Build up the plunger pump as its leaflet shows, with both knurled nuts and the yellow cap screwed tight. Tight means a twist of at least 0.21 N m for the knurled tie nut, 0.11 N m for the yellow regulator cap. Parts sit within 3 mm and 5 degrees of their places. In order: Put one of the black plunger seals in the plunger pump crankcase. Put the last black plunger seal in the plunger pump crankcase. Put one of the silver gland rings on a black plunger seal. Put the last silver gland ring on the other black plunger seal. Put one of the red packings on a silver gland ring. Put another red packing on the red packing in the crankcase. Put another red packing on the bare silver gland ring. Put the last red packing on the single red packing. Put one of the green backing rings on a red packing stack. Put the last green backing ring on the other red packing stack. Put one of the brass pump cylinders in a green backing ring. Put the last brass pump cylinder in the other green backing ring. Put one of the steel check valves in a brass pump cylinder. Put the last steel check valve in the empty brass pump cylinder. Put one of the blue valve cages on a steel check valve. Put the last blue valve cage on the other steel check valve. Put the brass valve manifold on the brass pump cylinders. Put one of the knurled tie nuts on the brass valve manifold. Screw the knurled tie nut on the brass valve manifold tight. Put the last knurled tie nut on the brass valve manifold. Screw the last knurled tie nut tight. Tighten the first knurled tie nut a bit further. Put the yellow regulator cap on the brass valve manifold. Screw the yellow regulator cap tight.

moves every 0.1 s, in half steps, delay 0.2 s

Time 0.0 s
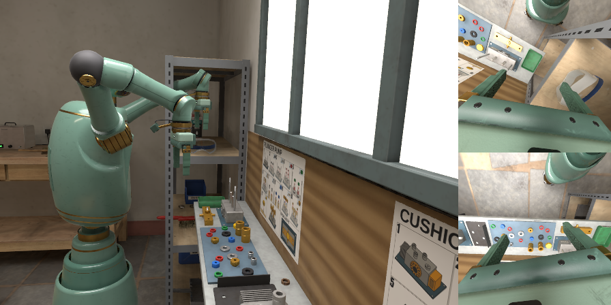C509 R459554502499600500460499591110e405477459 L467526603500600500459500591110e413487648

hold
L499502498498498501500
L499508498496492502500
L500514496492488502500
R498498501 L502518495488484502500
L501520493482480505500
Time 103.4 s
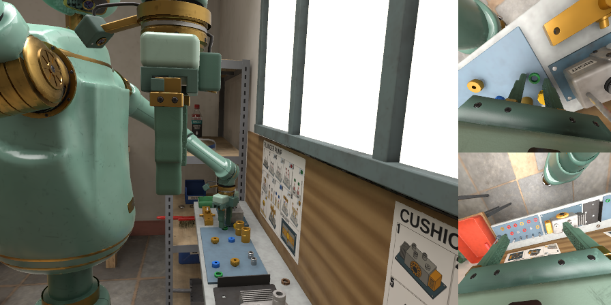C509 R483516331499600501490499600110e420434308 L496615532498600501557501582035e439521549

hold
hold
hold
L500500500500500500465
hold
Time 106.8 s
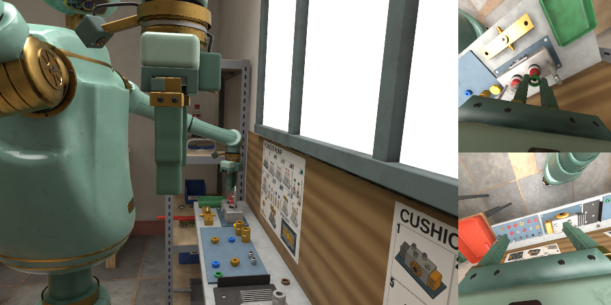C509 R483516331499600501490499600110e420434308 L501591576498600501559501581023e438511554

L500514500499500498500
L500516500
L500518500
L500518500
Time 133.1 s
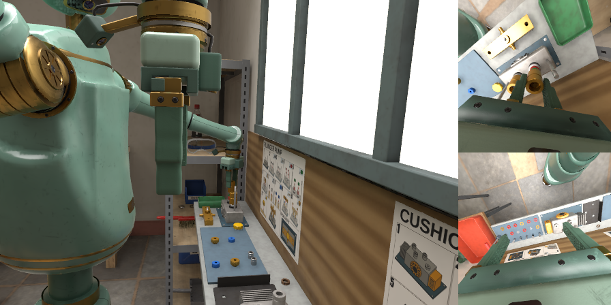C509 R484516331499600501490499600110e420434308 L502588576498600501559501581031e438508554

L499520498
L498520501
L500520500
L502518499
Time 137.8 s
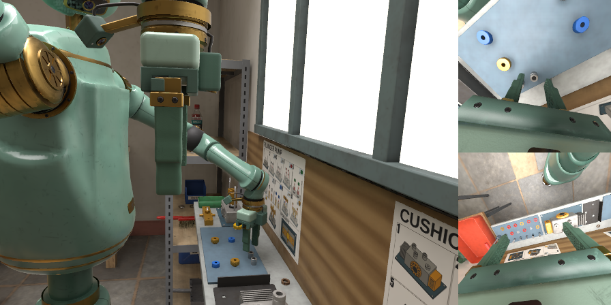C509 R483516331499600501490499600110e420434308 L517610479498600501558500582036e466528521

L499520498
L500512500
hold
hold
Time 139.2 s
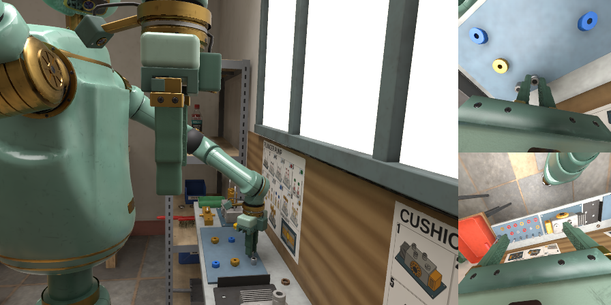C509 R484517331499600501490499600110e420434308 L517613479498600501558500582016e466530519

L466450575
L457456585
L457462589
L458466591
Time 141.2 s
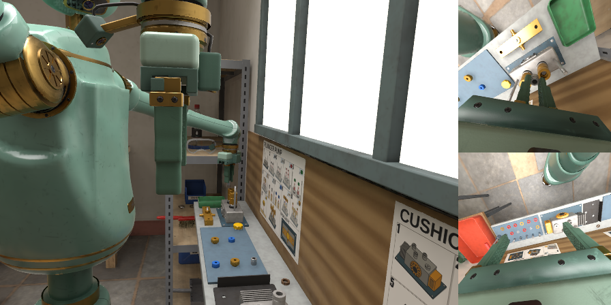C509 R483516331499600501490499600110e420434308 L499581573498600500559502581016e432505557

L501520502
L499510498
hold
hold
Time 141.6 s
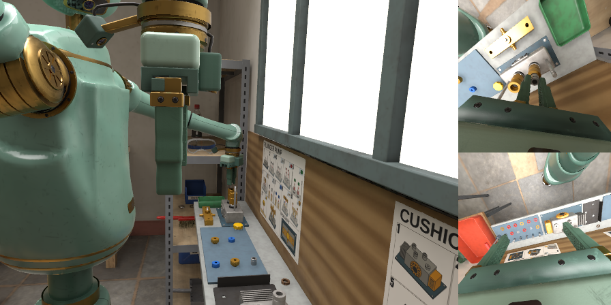C509 R483516331499600501490499599110e420434308 L501585576498600501558501581016e437508555

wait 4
L502504499
L503508496
L501510497
L500512500e504498498
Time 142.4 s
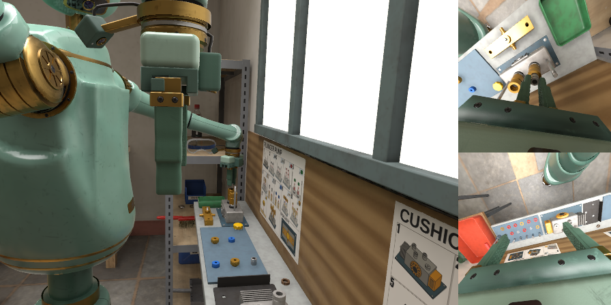C509 R483516331499600501490499600110e420434308 L501586576498600501559501581016e437508555

L500512500
L500510500
hold
hold
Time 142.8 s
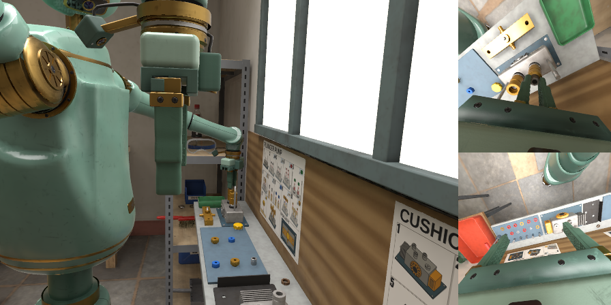C509 R483517331499600501490499600110e420434308 L502588576498600501559501581016e438508554

hold
L498500501500502500513
hold
hold
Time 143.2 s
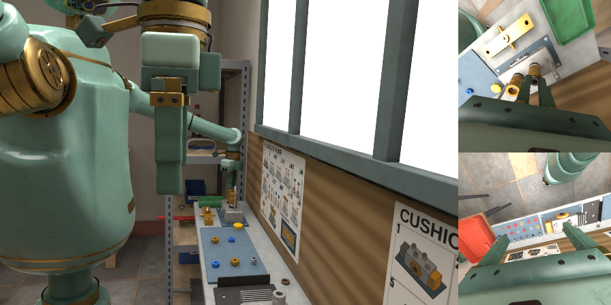C509 R483516331499600501490499600110e420434308 L502589576498600501559501581016e438509554

hold
L499488498
L501468497
L501450481
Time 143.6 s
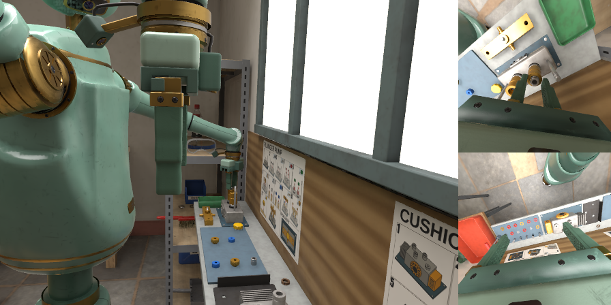C509 R483516331499600501490499600110e420434308 L501589576498600501559501581029e438509554

L505440454
L510450426
L515470406
L515490397
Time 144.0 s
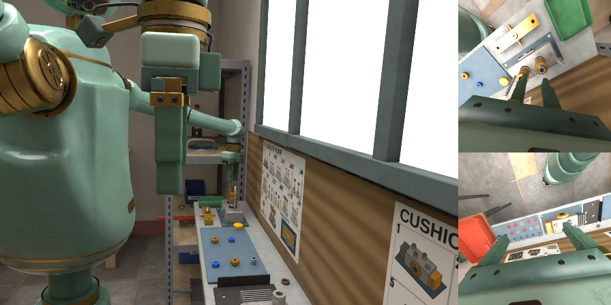C509 R483516331499600501490499600110e420434308 L503578569499600501559500581029e435505556

L516504394498498501500
L515512392
L516516394
L516522396
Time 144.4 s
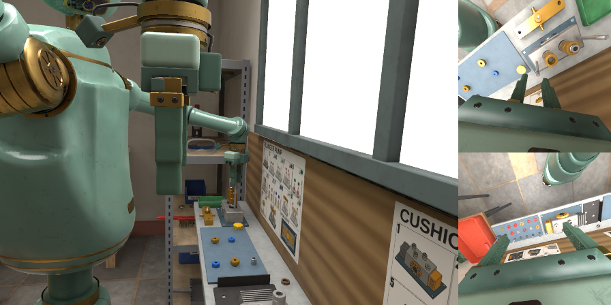C509 R483516331499600501490499600110e420434308 L506577547498600501558500581029e437504556

L516526396e545514474
L515526397
L516528398500500500500
L515532401
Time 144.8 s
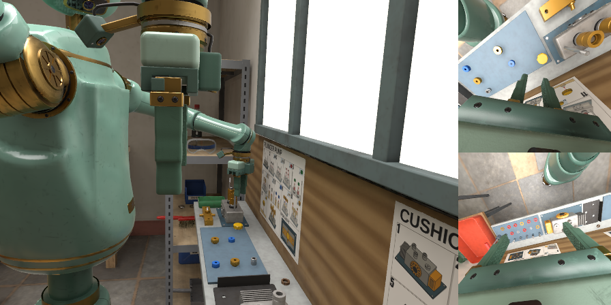C509 R484516331499600500490499600110e420434308 L510583521498600501558500581029e448509549

L515534401
L515536401
L516538403
L516540403499498498500
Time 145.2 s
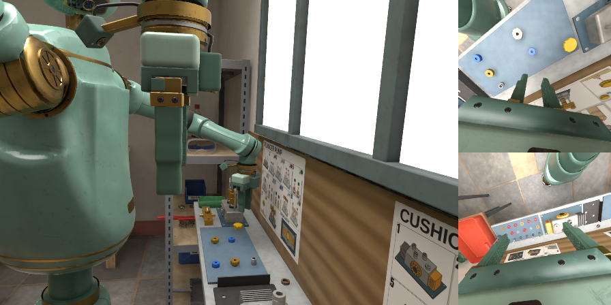C509 R483516331499600500490499600110e420434308 L513589502498600501558500581029e456513542

L515544406
L513548411
L514552417
L511550435
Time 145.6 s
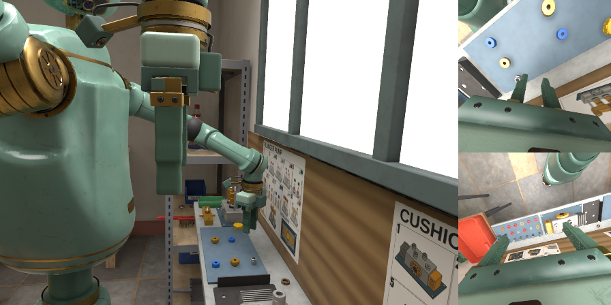C509 R483516331499600500490499600110e420434308 L517599481498600501557500582029e465520528

L504540466500500500500
L501526488
L502510499
L501502502
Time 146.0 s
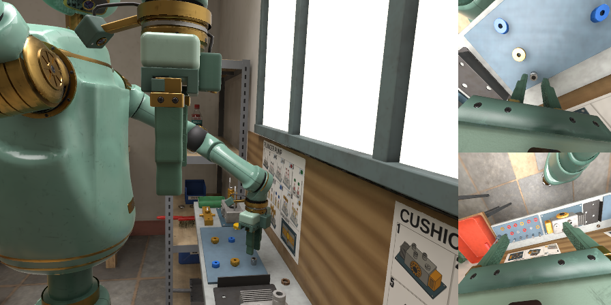C509 R484517331499600501490499600110e420434308 L518609469498600501557500582029e470527515

hold
hold
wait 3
L501510497
L503520496
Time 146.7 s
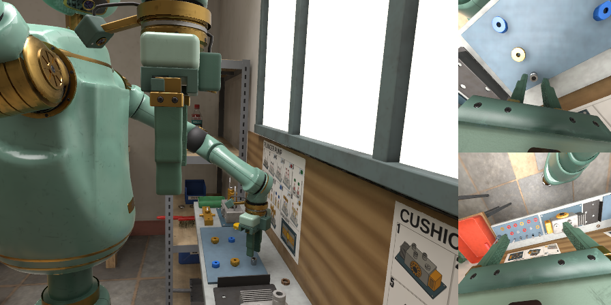C509 R483516331499600501490499600110e420434308 L519610469498600501557500582029e470528514

L503524496
L502520499
L500512500
hold
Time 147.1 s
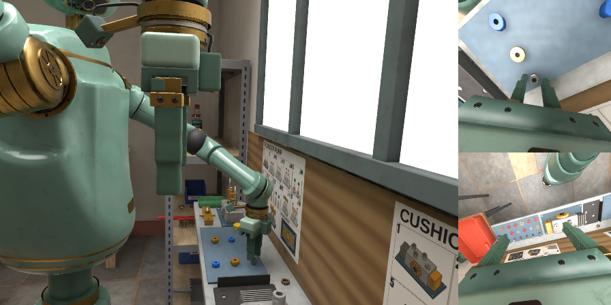C509 R483517331499600501490499600110e420434308 L519613469498600501558501582029e470530512

hold
hold
hold
L500500500500500500471
hold
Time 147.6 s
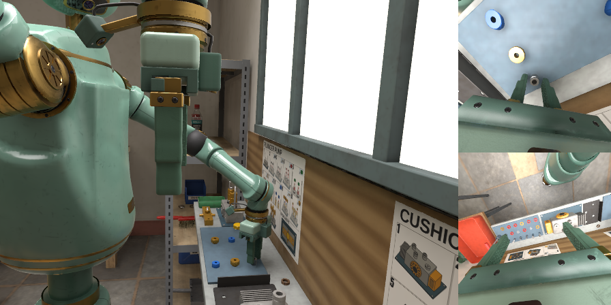C509 R483516331499600501490499600110e420434308 L519615469498600501558500582029e470531511

hold
L498498501
L497488504
L496468509
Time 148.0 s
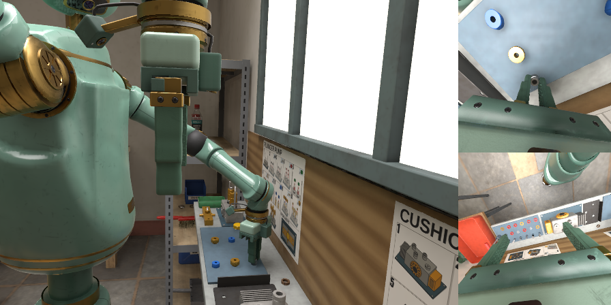C509 R484517331499600501490499600110e420434308 L519615469498600501558500582016e470531511

L487452530
L473446560
L463448583
L459454593e455460590
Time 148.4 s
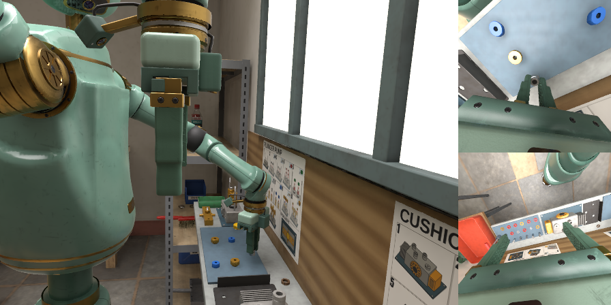C509 R484517331499600501490499599110e420434308 L517608473499600501558500582016e469528517

L458460595e450460584
L456462596
L459464597
L460466599500502500500
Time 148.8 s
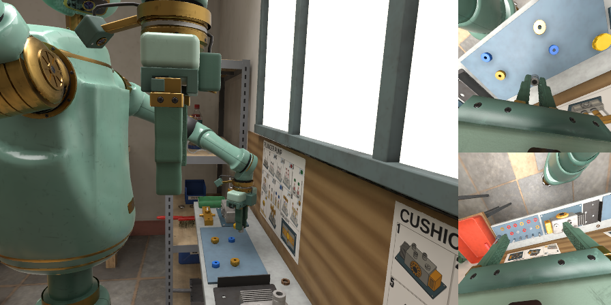C509 R483517331499600501490499600110e420435308 L509598493499600501558500582016e459520536

L464468601
L466468600
L471468602
L475468602
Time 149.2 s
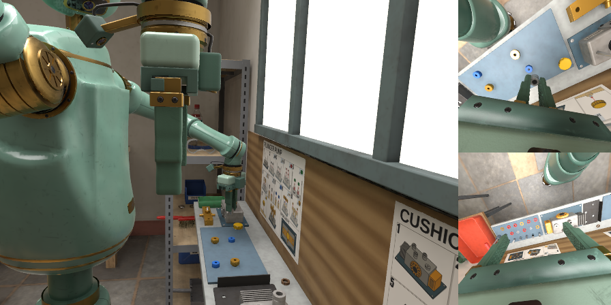C509 R483516331499600501490499600110e420435308 L500589518499600501558500581016e441510552

L481470604
L489472606
L503476607501502502500
L518478606
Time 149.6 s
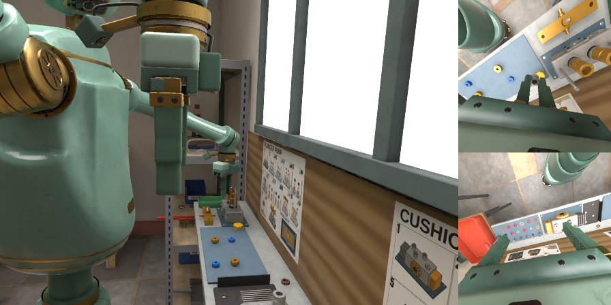C509 R483516331499600501490499600110e420435308 L496583537499600500558500581016e432505557

L531490592
L541508569
L536520542
L520526516
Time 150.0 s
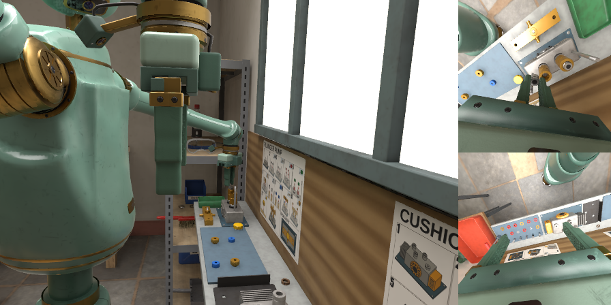C509 R483516331499600501490499600110e420435308 L500581559497600500559502581016e431504558

L505520502
L499510498501500497500
hold
hold
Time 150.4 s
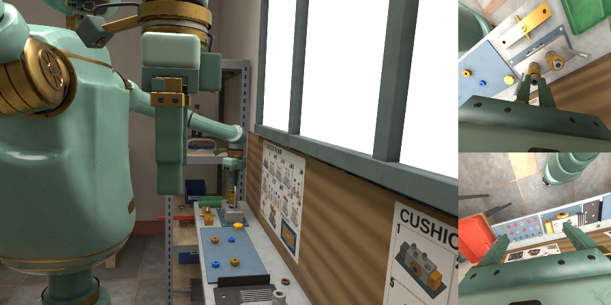C509 R483516331499600501490499599110e420434308 L504585562498600501559501581016e436507555

hold
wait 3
L501504497
L503508496
L502510499
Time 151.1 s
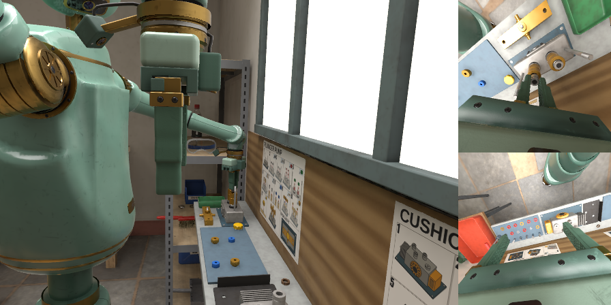C509 R483516331499600501490499600110e420434308 L504585562498600501559500581016e436507555

L500512500
L500514500
L500514500
hold
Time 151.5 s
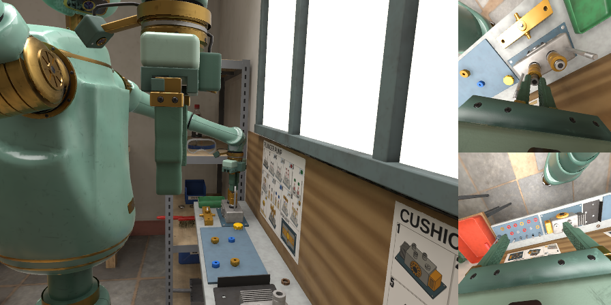C509 R483516331499600501490499600110e420434308 L504588562498600500559501581016e437509555

hold
L500502500500500500519
hold
hold
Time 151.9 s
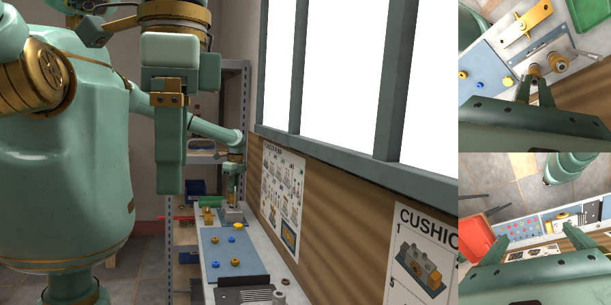C509 R483516331499600501490499600110e420434308 L504589562498600501559500581017e438509554

hold
L499496498
L497482499
L493466495
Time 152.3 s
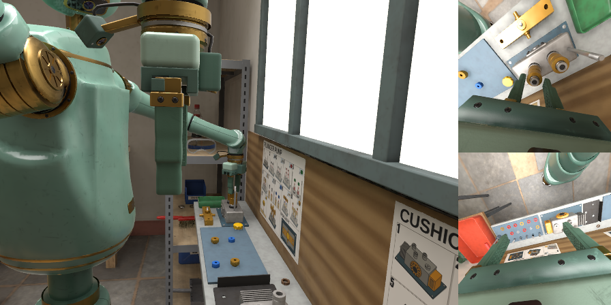C509 R483516331499600501490499600110e420434308 L504590562498600501559501581035e438509554

L474460478e471470518
L455464454
L446476434
L449488418
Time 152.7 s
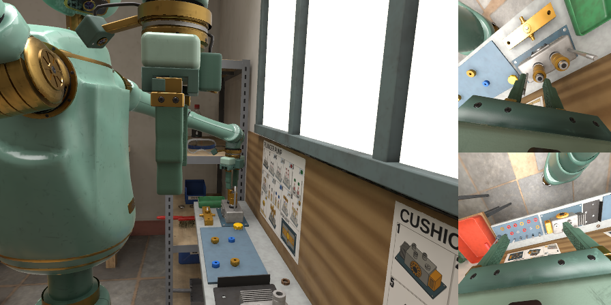C509 R484516331499600501490499600110e420434308 L499582557499600501559500581035e431504558

L464502408499498503500
L483514405
L502526403
L513534407
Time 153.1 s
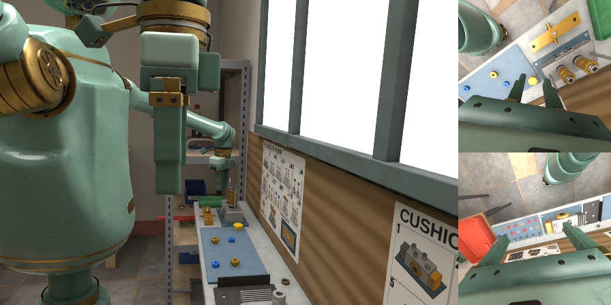C509 R483516331499600501490499600110e420434308 L492581540499600501558500581035e427502559

L524540414
L532546419
L535556426499498498500
L533566435
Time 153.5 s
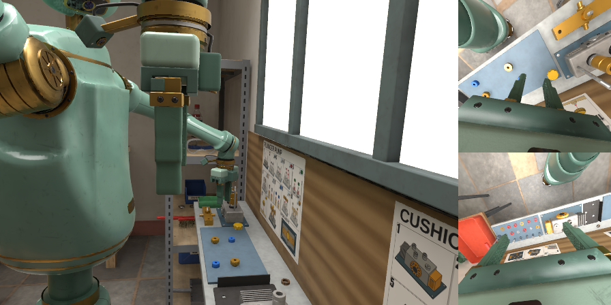C509 R483516331499600501490499600110e420434308 L496589521498600501558500581035e436508555

L525572450
L516574466e532538462
L508558482
L502538495
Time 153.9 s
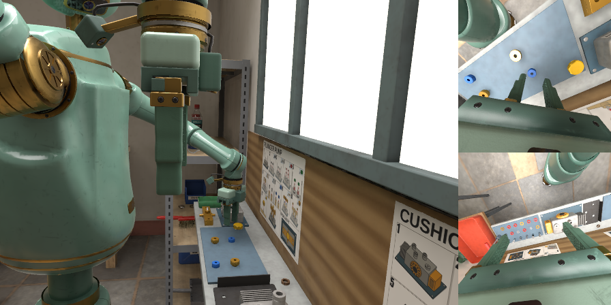C509 R484517331499600501490499599110e420434308 L502604508498600501558500582035e447519546

L500520500
hold
L499500503500500500500
hold
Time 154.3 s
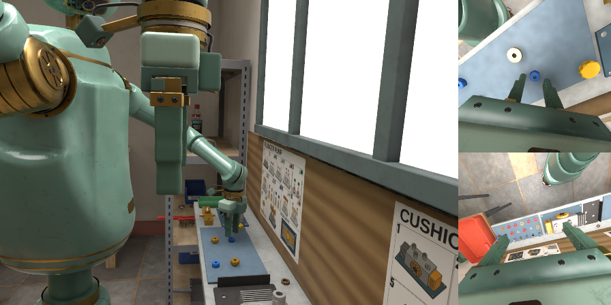C509 R483516331499600501490499600110e420434308 L502612506498600501558500582035e450523542

hold
L500498500
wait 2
L500510500
L499522498
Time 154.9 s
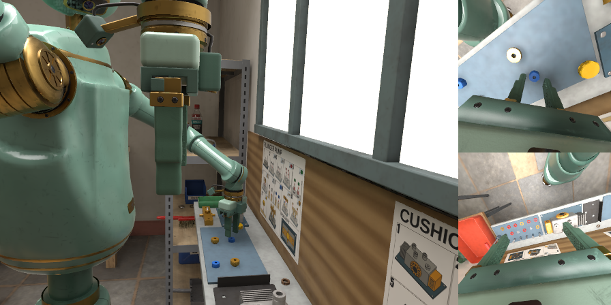C509 R483516331499600501490499600110e420434308 L502611507498600501558500582035e450523542

L499526498
L500522500
L500512500
hold
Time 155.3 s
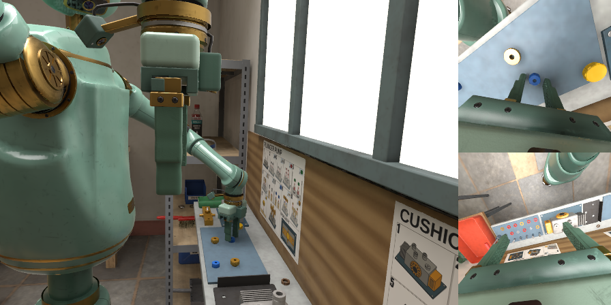C509 R483516331499600501490499600110e420434308 L502616507498600501558500582035e450525540

hold
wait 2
L498500501500500500465
hold
hold
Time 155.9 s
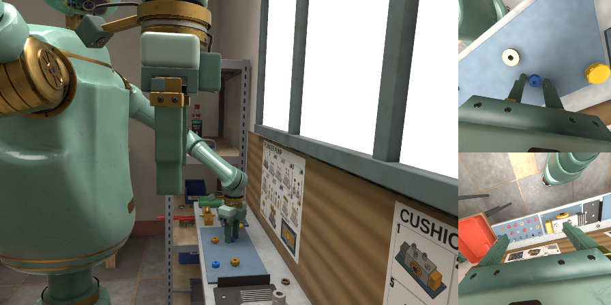C509 R483516331499600501490499600110e420434308 L502617507498600501558500582033e450526540

hold
L501488502
L499470503
L491452516
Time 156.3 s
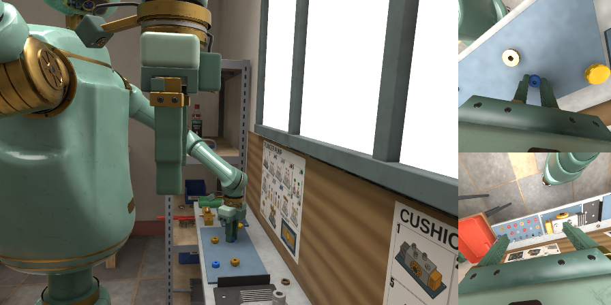C509 R483517331499600501490499600110e420434308 L502616507498600501558500582023e450525540

L478440539
L471434559
L465438569
L464444576
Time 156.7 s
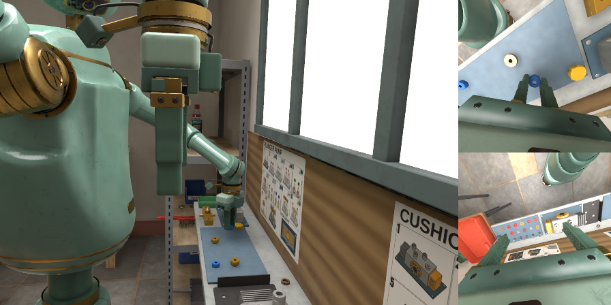C509 R483517331499600501490499600110e420434308 L499604514499600501558500582023e444518548

L468448579
L474448582500502500500
L483450586
L497454588
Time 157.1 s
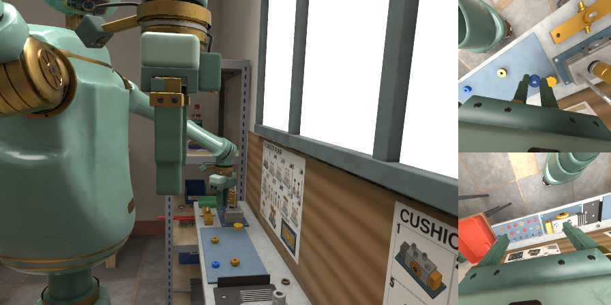C509 R483517331499600501490499600110e420434308 L493593529499600501558500582023e435510555

L512456589
L530462586
L545470583501502502500
L550484568
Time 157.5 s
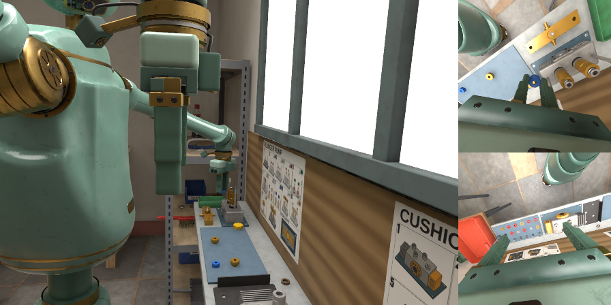C509 R483516331499600501490499600110e420434308 L493583548499600500558501581023e427504559

L546502548502500499500
L530516527
L513522511
L503520501
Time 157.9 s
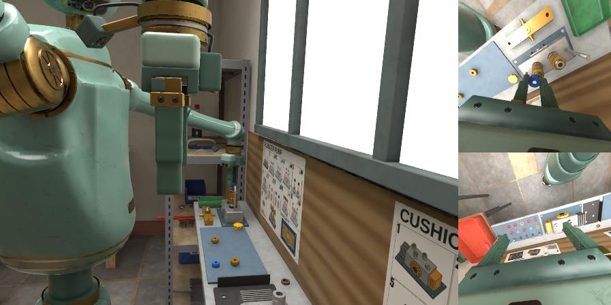C509 R484517331499600501490499599110e420434308 L503582562498600500559501581023e436506556

hold
hold
hold
hold
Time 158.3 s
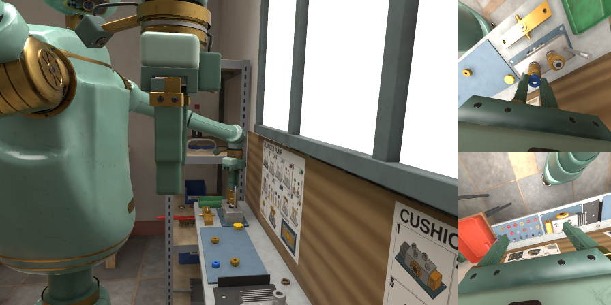C509 R483516331499600501490499600110e420434308 L504585562498600501559501581023e436507555

hold
L500500500
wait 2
L500504500
L502510499
L502514499
L502514499
L500514500
